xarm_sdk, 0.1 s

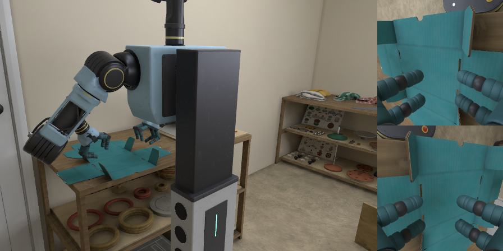R 406 -104 90, -1 50 -87, -1 87 50, 39, tips 19 -28 112, 19 28 112, -19 28 112, -19 -28 112. L 409 110 90, -3 -50 -86, 4 86 -50, 38, tips 19 27 111, 19 -27 112, -19 -27 112, -19 27 112. Base. Camera -687 622 565, 70 -65 -28, -68 -74 2
right.set_servo_cartesian([405.8, -103.8, 90.0, 150.0, -0.3, -179.2])
right.set_gripper_position(300)
right.move_thumb(18.6, -28.0, 112.2)
right.move_index(18.6, 27.6, 111.9)
right.move_middle(-18.6, 27.6, 111.9)
right.move_ring(-18.6, -27.7, 111.9)
left.set_servo_cartesian([408.8, 109.7, 90.0, -149.9, -0.2, 177.5])
left.set_gripper_position(292)
left.move_thumb(18.6, 27.2, 111.4)
left.move_index(18.6, -27.3, 111.6)
left.move_middle(-18.6, -27.3, 111.6)
left.move_ring(-18.6, 27.3, 111.6)
base.move(0.0, 0.0, 0.0)

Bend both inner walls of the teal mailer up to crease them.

right.set_servo_cartesian([423.3, -159.6, 82.7, 150.2, -0.2, -175.7])
right.set_gripper_position(299)
right.move_thumb(18.6, -28.1, 112.2)
right.move_index(18.6, 28.1, 111.8)
right.move_middle(-18.6, 28.1, 111.8)
right.move_ring(-18.6, -27.7, 111.8)
left.set_servo_cartesian([428.2, 165.3, 82.1, -150.1, -0.2, 174.0])
left.set_gripper_position(288)
left.move_thumb(18.6, 28.0, 111.2)
left.move_index(18.6, -28.3, 111.6)
left.move_middle(-18.6, -28.3, 111.6)
left.move_ring(-18.6, 27.8, 112.4)
base.move(-0.1, 0.1, 0.0)
